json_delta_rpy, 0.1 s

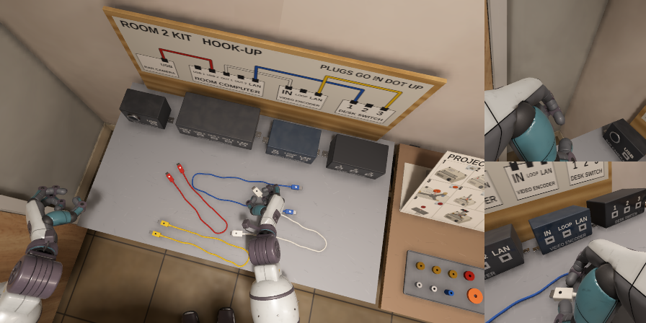R 601 -303 4, 59 36 -72, 52 -85 0, 14, tips 24 34 133, 26 83 135, 9 54 92. L 601 237 279, 60 -40 -69, -55 -84 0, 14, tips 24 -34 134, 26 -82 136, 9 -55 93. Base. Camera 395 -221 1160, 28 -3 -96, -10 -100 0

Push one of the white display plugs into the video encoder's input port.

{"right": {"position": {"x": 1.0, "y": -0.7, "z": -1.5}, "rotation": {"roll": -0.3, "pitch": 0.0, "yaw": -0.5}}, "left": {"grip": 0.11}}
